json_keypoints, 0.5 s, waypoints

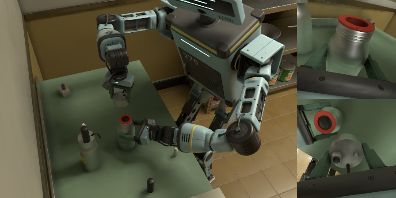R 506 -75 232, 0 0 -100, 55 -83 1, 66. L 536 -9 106, 50 -84 -21, -86 -52 0, 75. Base. Camera 988 685 1096, -46 -55 -70, -77 64 0
{"right": {"points": [505.7, -74.0, 351.5, 482.5, -38.7, 231.3, 529.9, -110.5, 231.8]}, "left": {"points": [475.4, 91.4, 130.7, 495.0, -33.7, 105.8, 576.6, 15.2, 105.5]}, "base": [0.0, 0.0, 0.000]}

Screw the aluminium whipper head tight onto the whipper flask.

{"right": {"points": [523.7, -20.9, 354.0, 495.6, 3.3, 233.8, 553.2, -45.5, 234.2]}, "left": {"points": [474.9, 91.8, 127.3, 499.4, -30.0, 101.2, 570.4, 12.6, 100.5]}, "base": [-0.2, 0.2, 0.000]}
